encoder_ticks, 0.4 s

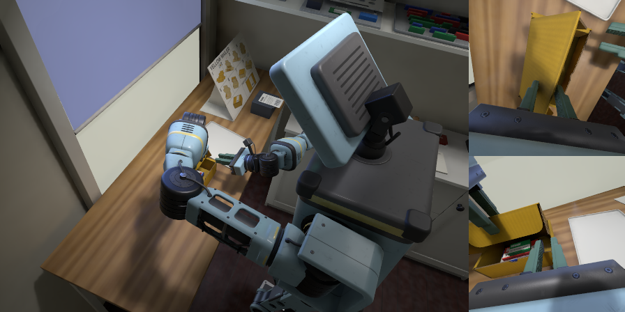R joints 36 35 -69 124 -26 -75 76, 443 -114 116, 93 8 -35, 7 -100 -3, 17. L joints 99 6 -103 73 90 -77 -16, 508 0 149, 10 2 -99, -99 -13 -10, 32. Torso joints 519. Base. Camera 75 561 987, 28 -61 -74, -86 -50 8
2461,2451,1260,3462,1756,1190,2914,17,3174,2119,873,2876,3073,1175,1871,32,519,0,0,2048

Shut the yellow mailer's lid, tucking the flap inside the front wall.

2496,2587,1322,3608,1992,1130,2865,35,3192,2139,802,3042,2896,1245,2072,31,519,0,0,2048
